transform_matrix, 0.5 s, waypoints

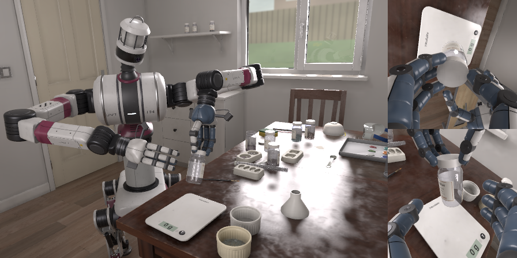R 668 132 932, 21 92 -32, 91 -6 42, 86, tips 0 -53 145, 23 51 147, 0 51 147, -23 51 147. L 659 223 960, 37 -26 -89, 70 -55 45, 41, tips 0 30 144, 23 -17 146, 0 -29 146, -23 -17 146. Camera 1542 70 1284, -95 15 -27, 17 99 -4
right matrix: -0.365 0.906 0.212 0.668 0.382 -0.062 0.922 0.132 0.849 0.418 -0.324 0.932; gripper: 0.086; thumb: 0.000 -0.053 0.145; index: 0.023 0.051 0.147; middle: 0.000 0.051 0.147; ring: -0.023 0.051 0.147
left matrix: 0.605 0.703 0.375 0.659 0.796 -0.548 -0.257 0.223 0.025 0.454 -0.891 0.960; gripper: 0.041; thumb: 0.000 0.030 0.144; index: 0.023 -0.017 0.146; middle: 0.000 -0.029 0.146; ring: -0.023 -0.017 0.146

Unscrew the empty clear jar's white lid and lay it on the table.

right matrix: -0.364 0.907 0.212 0.668 0.382 -0.062 0.922 0.131 0.849 0.417 -0.324 0.932; gripper: 0.088; thumb: 0.000 -0.054 0.145; index: 0.023 0.051 0.146; middle: 0.000 0.051 0.146; ring: -0.023 0.051 0.146
left matrix: 0.610 0.695 0.380 0.658 0.792 -0.551 -0.265 0.221 0.025 0.463 -0.886 0.960; gripper: 0.026; thumb: 0.000 -0.004 0.130; index: 0.023 0.000 0.140; middle: 0.000 -0.009 0.140; ring: -0.023 0.001 0.139
